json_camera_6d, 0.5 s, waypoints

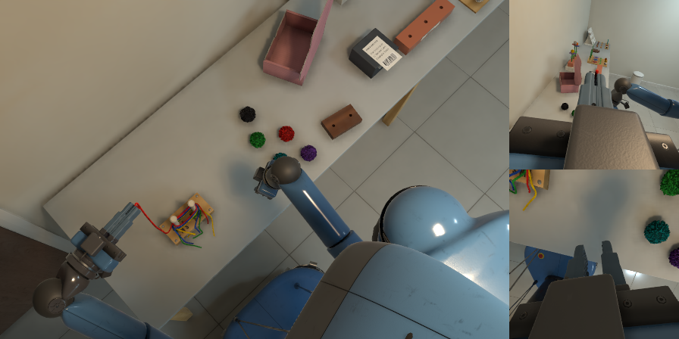R 21 46 1452, -25 19 95, 38 -89 27, 22. L -251 85 1017, 63 -74 22, 77 60 -19, 2. Base. Camera 2366, 0 -30 -95
{"right": {"position": [0.021, 0.046, 1.452], "rotation": [-0.891, -0.426, -0.156, 0.375, -0.885, 0.275], "gripper": 0.022}, "left": {"position": [-0.251, 0.085, 1.017], "rotation": [-0.008, -0.295, -0.956, 0.775, 0.602, -0.192], "gripper": 0.002}, "base": [0.000, 0.000, 0.000]}

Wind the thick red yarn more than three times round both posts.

{"right": {"position": [0.020, 0.045, 1.452], "rotation": [-0.891, -0.426, -0.156, 0.375, -0.885, 0.275], "gripper": 0.022}, "left": {"position": [-0.144, -0.005, 1.062], "rotation": [0.010, -0.318, -0.948, 0.788, 0.586, -0.188], "gripper": 0.000}, "base": [0.000, 0.000, 0.000]}
